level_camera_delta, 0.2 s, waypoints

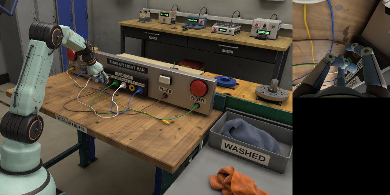R -240 578 1435, 33 91 26, 71 -42 57, 32, tips 0 29 102, 19 10 147, -19 10 146. Base. Camera 1485, 2 42 91, 100 -4 0

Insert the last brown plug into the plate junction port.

R500522499500501500499t500499500i499500499m501500499 B500500500
